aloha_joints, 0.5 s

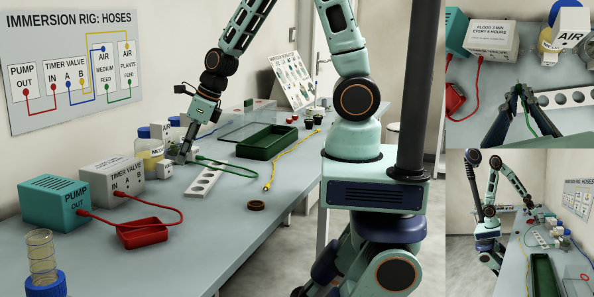R joints 1 13 -6 133 29 12 -39, 477 -30 109, 40 3 -91, 9 -100 1, 13. Torso joints 368. Base. Camera 111 1126 495, 20 -94 -29, -98 -21 -1
[0.017, 0.225, -0.106, 2.329, 0.513, 0.206, -0.689, 0.10, 0.368, 0.000, 0.000, 0.000]

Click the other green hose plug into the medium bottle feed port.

[-0.046, 0.351, -0.263, 2.288, 0.511, 0.113, -0.434, 0.00, 0.368, 0.000, 0.000, 0.000]
